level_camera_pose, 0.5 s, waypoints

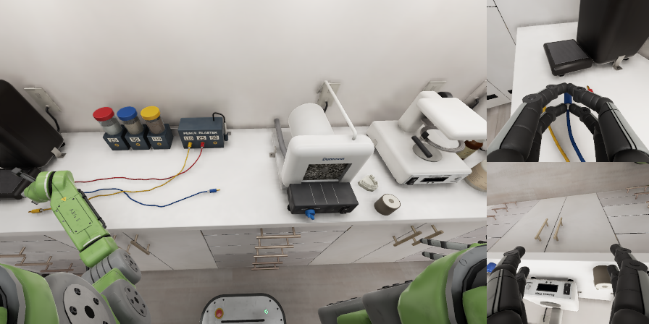R 612 600 161, 15 88 44, -99 13 8, 126, tips 18 -74 147, 18 74 147, -18 74 147, -18 -74 147. L -722 601 363, -80 53 27, 32 0 95, 0, tips 18 3 146, 18 -6 148, -18 -8 146, -18 9 146. Base. Camera 679, 0 78 63, 100 0 0
R653650290515588544401513508126t500500500i500500500m500500500r500500500 L320650341420553527532500595000t500500500i500500500m500500500r500500500 B500500500

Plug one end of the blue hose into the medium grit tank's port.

R653650290515588544401512508126 L340650356435553555565500576000t500468477i500547460m500544465r500455465
